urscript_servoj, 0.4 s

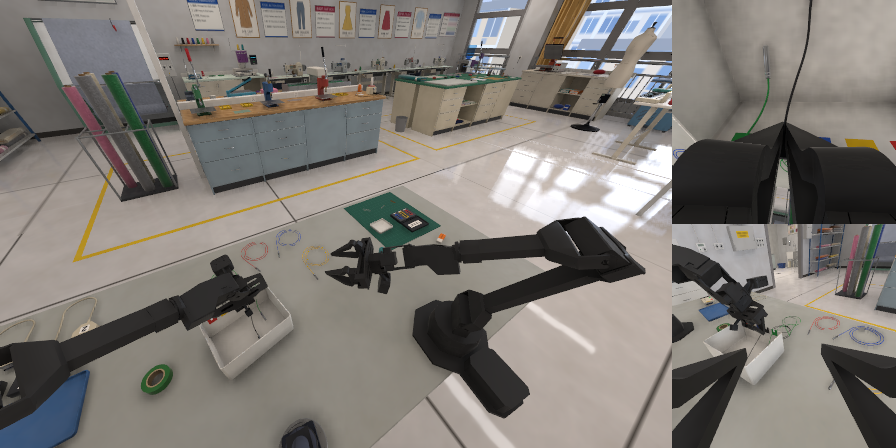R joints 46 -30 147 -52 -11 -129, 287 -194 211, 54 77 -35, 81 -59 -4, 66. L joints 61 27 85 -24 57 84, 372 57 69, 40 -3 -92, -19 98 -11, 0. Camera -82 -35 679, 70 -32 -63, -41 -91 0
servoj([0.7993, -0.5284, 2.5689, -0.9117, -0.1850, -2.2466]) # right
rq_move(0) # right
servoj([1.0566, 0.4740, 1.4782, -0.4120, 0.9940, 1.4636]) # left
rq_move(254) # left

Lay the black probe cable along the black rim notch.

servoj([1.0563, 0.4712, 1.4780, -0.4080, 1.0041, 1.4557]) # left
rq_move(255) # left
